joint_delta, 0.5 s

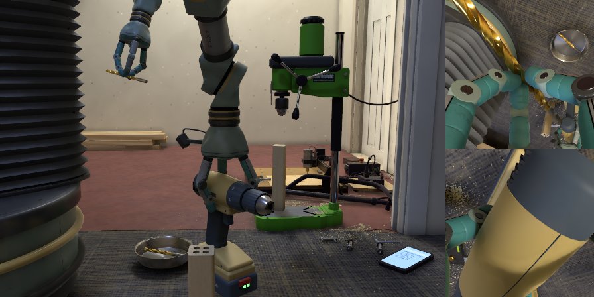R joints 50 53 -101 75 85 -49 53, 395 -420 230, 0 1 -100, 99 -15 0, 56, tips 0 -30 148, 31 24 147, -31 23 147. L joints 101 2 -147 68 -52 74 15, 498 77 488, -36 -2 -93, 93 5 -36, 2, tips 0 14 146, 4 -5 145, -6 -4 144. Torso joints 14. Camera -153 -961 458, 70 70 -16, 70 -71 -1

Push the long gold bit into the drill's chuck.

R570511479587515436274485t500527489i493486498m507488498 L501501500502500499501522t500475485i473518474m527515477
